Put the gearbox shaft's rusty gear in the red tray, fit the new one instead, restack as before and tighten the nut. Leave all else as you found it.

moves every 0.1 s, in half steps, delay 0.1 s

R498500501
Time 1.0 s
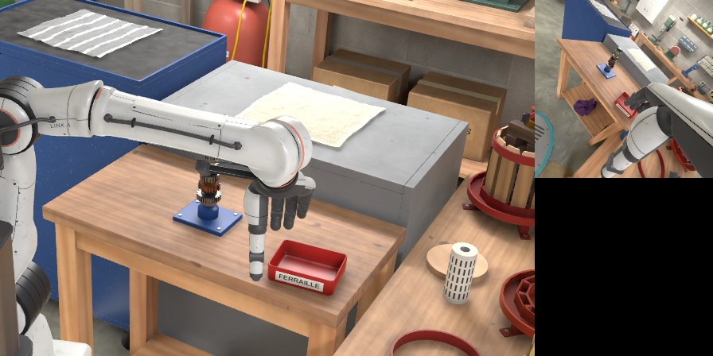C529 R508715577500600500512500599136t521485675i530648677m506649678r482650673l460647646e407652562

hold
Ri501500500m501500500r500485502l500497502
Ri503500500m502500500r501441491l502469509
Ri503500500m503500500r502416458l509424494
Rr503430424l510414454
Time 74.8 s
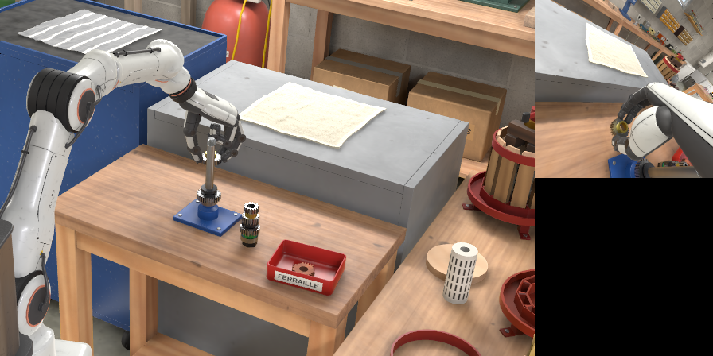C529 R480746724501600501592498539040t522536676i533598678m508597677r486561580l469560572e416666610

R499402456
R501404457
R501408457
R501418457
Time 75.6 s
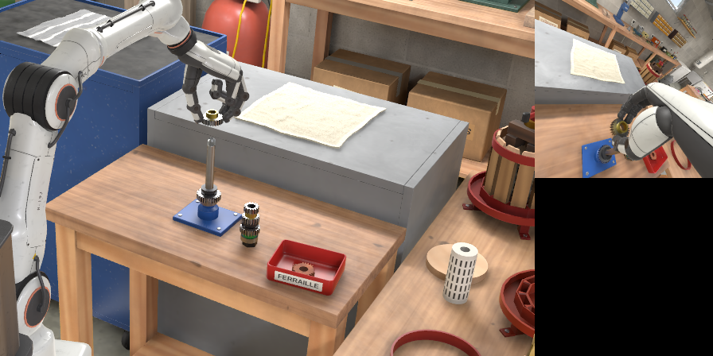C529 R480712705501600501592499540040t522536676i533598678m508597677r485561580l469560572e411657593

R500494453
R500504463
R500506470
R500504480
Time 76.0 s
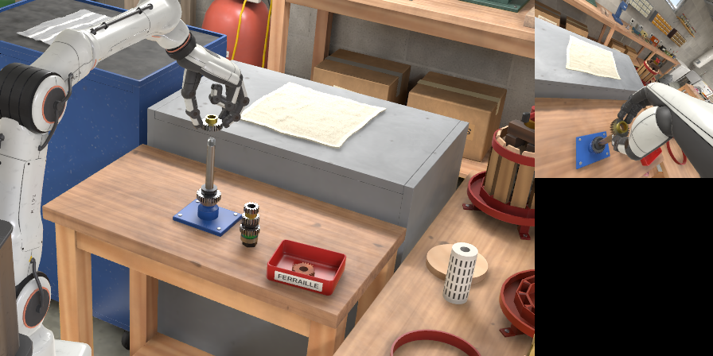C529 R480712696501600501592499540040t522536676i533598678m508597677r485561580l469560572e408654584

R500500487
R500498493
hold
hold
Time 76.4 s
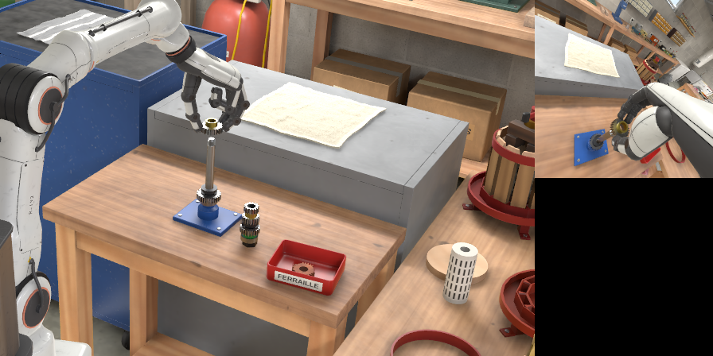C529 R480712694501600501592499539040t522536676i533598678m508597677r485561580l469560572e407654582

hold
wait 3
R502508499
R502518499
R502522499
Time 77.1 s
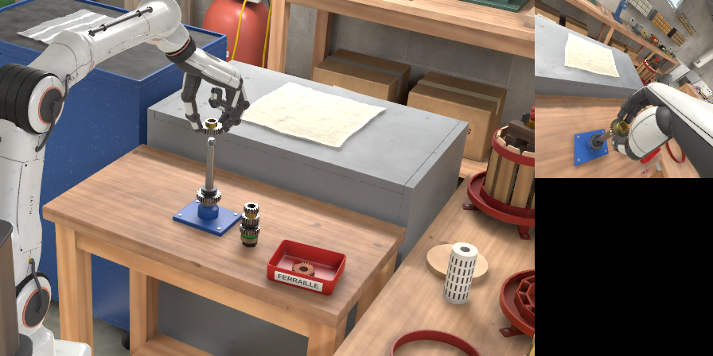C529 R480713694501600500592499540040t522536676i533598678m508597677r485561580l469560572e408654582

R499518498
R499516498
R499514498
R500514497
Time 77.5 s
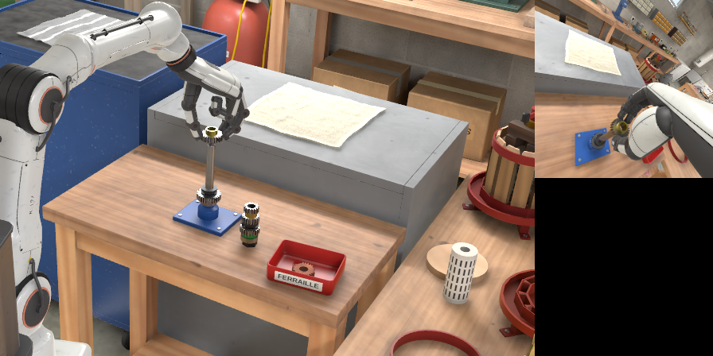C529 R481718694501600500592499540040t522536676i533598678m508597677r485561580l469560572e408654582

R500514497
R499512498
R499510498
R499506498
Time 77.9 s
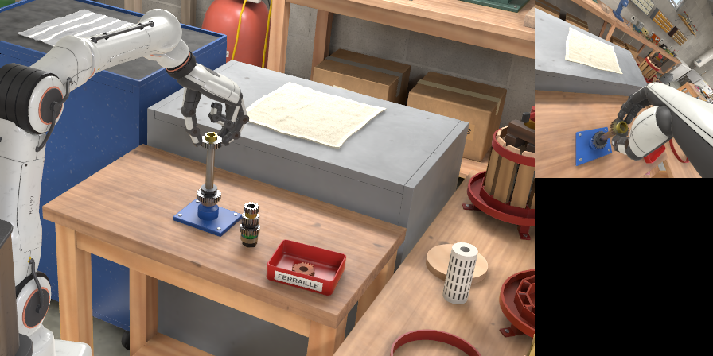C529 R481721694501600500592499539040t522536676i533598678m508597677r485561580l469560572e408654582

hold
hold
hold
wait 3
R502510499
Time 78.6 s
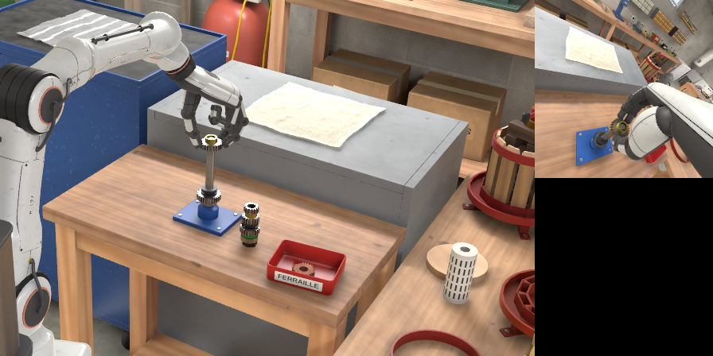C529 R480722694501600500592499540040t522536676i533598678m508597677r485561580l469560572e408654582

R502526499
R499550498
R499568498
R500576500
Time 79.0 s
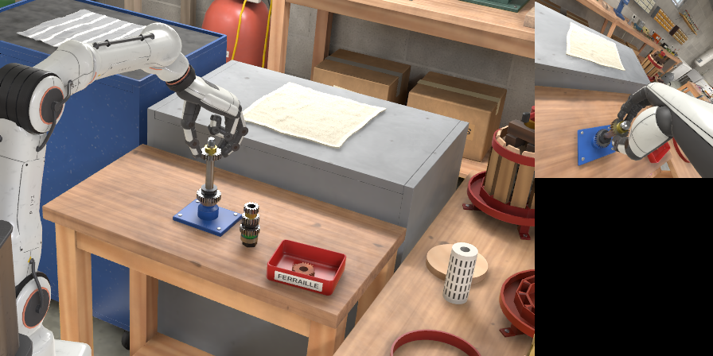C529 R480731694501600500592499540040t522536676i533598678m508597677r485561580l469560572e408654583

R502574499
R500562497
R499544498t500517496m500494499
R500526500
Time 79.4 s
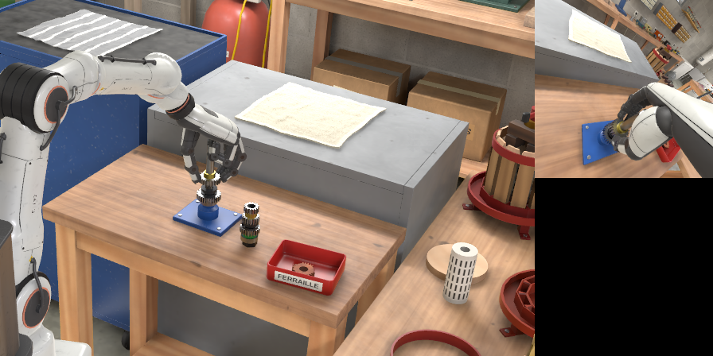C529 R481746694501600500592499540040t521535676i533598678m508597677r485561580l469560572e409655585

R500516500
hold
R500502497
hold
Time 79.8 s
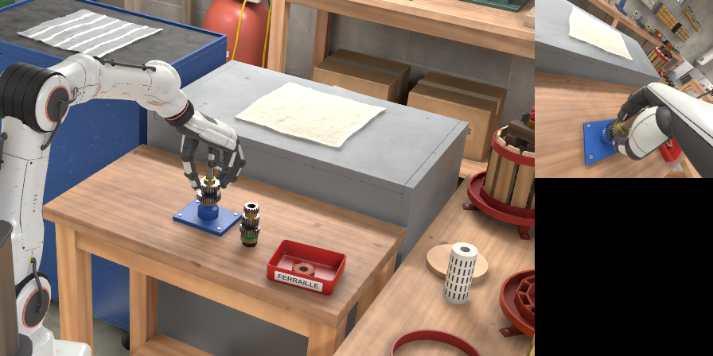C529 R480749694501600501592499540040t520536676i533598678m508597678r485561580l469560572e409655586

hold
R502500499
Rt502512497i500495499m500495498
R502498499t501504500i500498500m500498500
Rt500499500i500501500m500501500
Ri500502500m500502500
R499498498t500499500i500502500m500502500
Rt500499500i500503500m500503500
Rt500496500i500504500m500504500
Ri500502500
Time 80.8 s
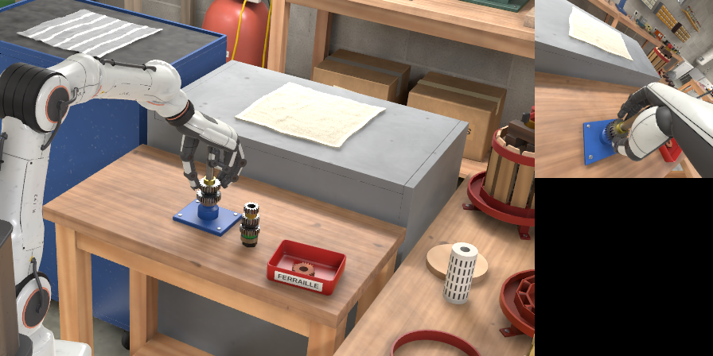C529 R481748694501600500592499539046t520533676i534600678m508600678r485561580l469560572e409655586

Rm500503500r500499502l500499502
Ri500501500r501496505l501497504
Rt501499500r501497509l501497508
R499496498r500500506l501499504
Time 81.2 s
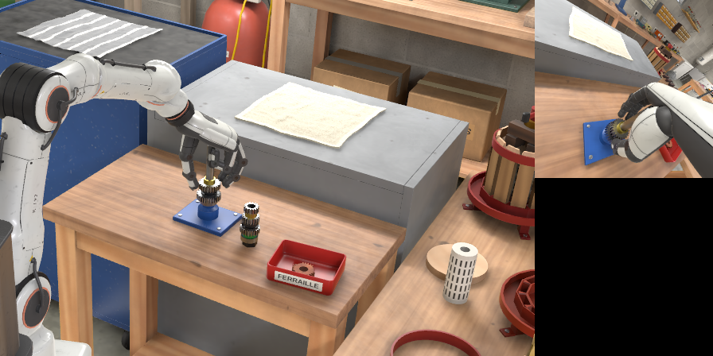C529 R481748694501600500592499540052t520529676i534603678m509604678r486559582l469558574e409655586

R499486498r500500504l500500502
R499472498r500500503l500500502
R500448497r500500503
R500428497r500500503l501500502
